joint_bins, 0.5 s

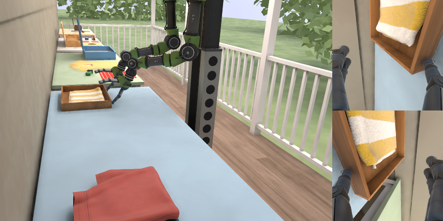R joints 4 -13 92 2 -57 -4, 527 -245 97, 88 -2 -47, 47 -1 88, 126, tips 0 -74 146, 12 74 146, -12 73 147. L joints -32 -4 84 -13 -61 35, 532 38 96, 88 -1 -47, -47 1 -88, 126, tips 0 75 146, 12 -74 147, -12 -74 146. Torso joints 797. Base. Camera 762 1746 598, -32 -89 -34, -95 32 4

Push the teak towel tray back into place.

129 113 144 128 127 127 255 128 127 128 128 128 128 128 128 128 119 115 145 125 122 137 255 128 128 128 128 128 128 128 128 128 128 128 128 128
